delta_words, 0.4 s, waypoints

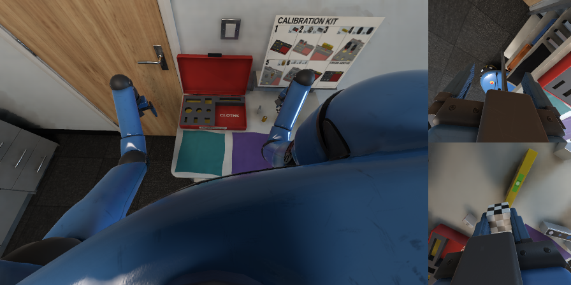R 376 666 504, 5 99 10, 67 4 -74, 39. L -362 659 443, 0 100 0, 93 0 38, 94. Base. Head -22 66. Camera 775, 0 91 41, 100 0 0

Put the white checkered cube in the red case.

R left 149 up 1 away 48 ccw 18 close 8 B500500500
